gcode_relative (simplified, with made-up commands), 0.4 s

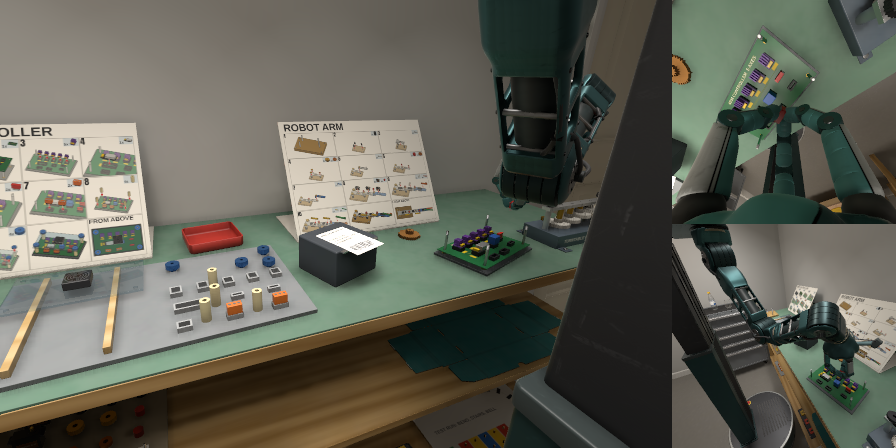R 344 -417 124, 10 -5 -99, -94 -33 -8, 0, tips 0 -13 151, 6 3 150, -5 3 150. Base. Camera -167 290 365, 83 -43 -36, -45 -89 3

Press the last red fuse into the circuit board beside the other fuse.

G91 G1 X-0.4 Y-16.5 Z-0.5 A0.0 B-0.3 C-5.4 S26.5
M100 (thumb) 0.0 -1.2 2.1
M100 (index) 2.5 1.7 3.7
M100 (middle) -2.6 0.8 2.8
